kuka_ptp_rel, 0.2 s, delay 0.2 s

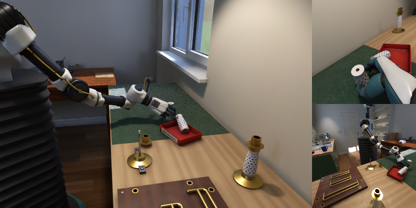R joints 32 6 40 -59 -39 145, 659 -379 54, 77 -2 -64, -3 -100 0, 36, tips 15 21 124, 24 71 125, 6 72 125, -10 41 65, -21 39 59. Torso joints 413. Base. Camera -187 -1067 526, 68 64 -37, 69 -72 2

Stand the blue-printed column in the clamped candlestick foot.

PTP_REL {A1 -1.34, A2 -0.01, A3 5.73, A4 4.46, A5 -2.19, A6 -5.90}
GRIP(19.8)
SET_index({index_x -0.2, index_y -1.2, index_z -0.1})
SET_middle({middle_x 0.0, middle_y -1.0, middle_z 0.1})
SET_ring({ring_x 0.0, ring_y 0.0, ring_z -1.2})
SET_little({little_x -0.3, little_y 0.0, little_z -1.2})
